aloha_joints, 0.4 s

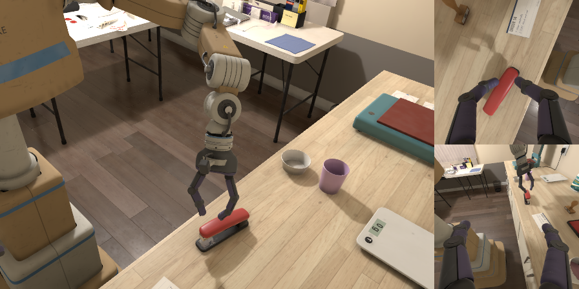R joints 33 51 -26 115 -67 18 148, 341 -141 252, 5 89 -46, 99 -11 -12, 126, tips 0 -74 146, 0 74 147. L joints 72 38 -84 76 -57 -5 146, 508 231 102, 27 -33 -90, -90 -42 -11, 27, tips 0 22 146, 0 -22 147. Torso joints 683. Camera 836 -174 701, -50 61 -62, 74 67 7
[1.261, 0.665, -1.464, 1.333, -0.997, -0.087, 2.551, 0.22, 0.000, 0.022, 0.146, 0.000, -0.022, 0.147, 0.568, 0.895, -0.460, 2.005, -1.173, 0.313, 2.576, 1.00, 0.000, -0.074, 0.146, 0.000, 0.074, 0.147, 0.683]

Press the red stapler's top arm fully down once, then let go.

[1.245, 0.645, -1.469, 1.302, -0.977, -0.090, 2.534, 0.09, 0.000, 0.014, 0.146, 0.000, -0.012, 0.147, 0.568, 0.895, -0.460, 2.005, -1.173, 0.313, 2.576, 1.00, 0.000, -0.074, 0.146, 0.000, 0.074, 0.147, 0.683]
